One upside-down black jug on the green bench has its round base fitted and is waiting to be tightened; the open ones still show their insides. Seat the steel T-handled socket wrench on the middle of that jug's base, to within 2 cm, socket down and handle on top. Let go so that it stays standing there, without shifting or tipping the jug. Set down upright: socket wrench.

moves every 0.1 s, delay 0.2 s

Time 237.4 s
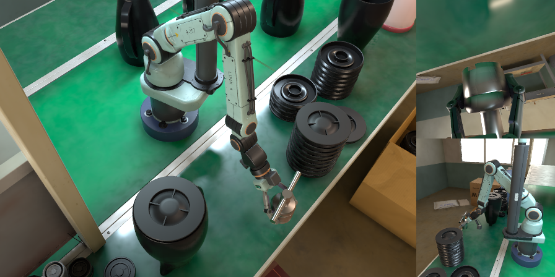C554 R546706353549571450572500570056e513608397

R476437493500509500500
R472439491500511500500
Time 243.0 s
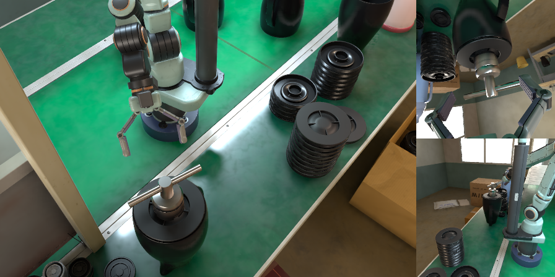C554 R478646355520571432596501529092e466584450

hold
hold
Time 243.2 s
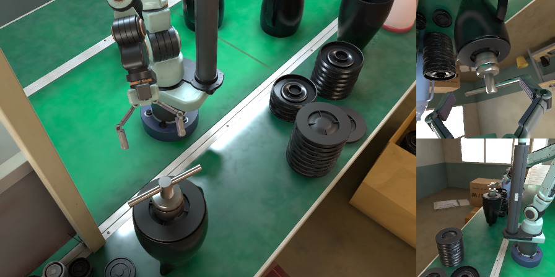C554 R477644356520571432596501529092e465585454

hold
hold
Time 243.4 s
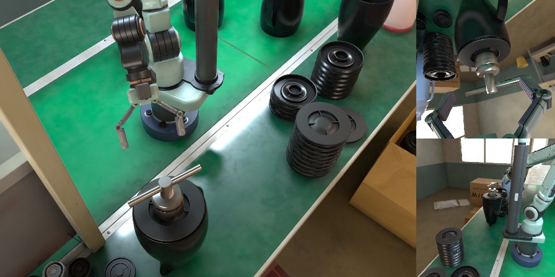C554 R477644356520571432596501529092e465585454

hold
hold
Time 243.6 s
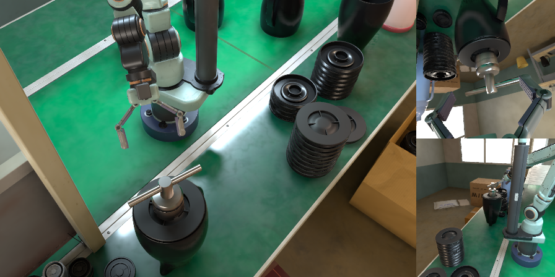C554 R477644356520571432596501529092e465585454

hold
hold
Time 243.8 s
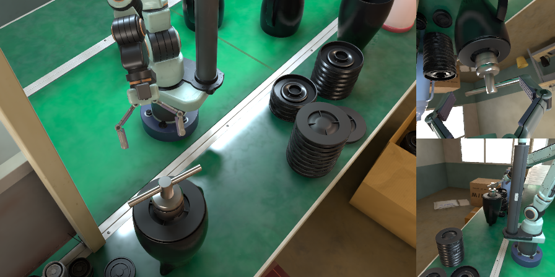C554 R477644356520571432596501529092e465585454

hold
hold
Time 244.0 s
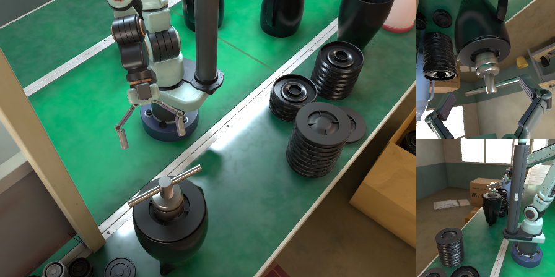C554 R477644356520571432596501529092e465585454

hold
hold
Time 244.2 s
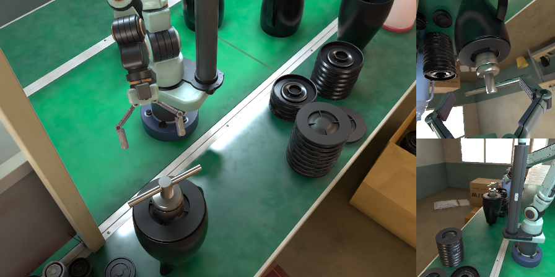C554 R477644356520571432596501529092e465585454

hold
hold
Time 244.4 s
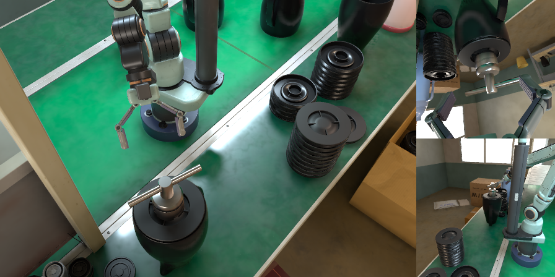C554 R477644356520571432596501529092e465585454

hold
hold
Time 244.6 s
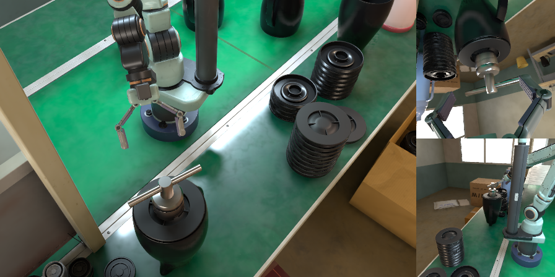C554 R477644356520571432596501529092e465585454

done
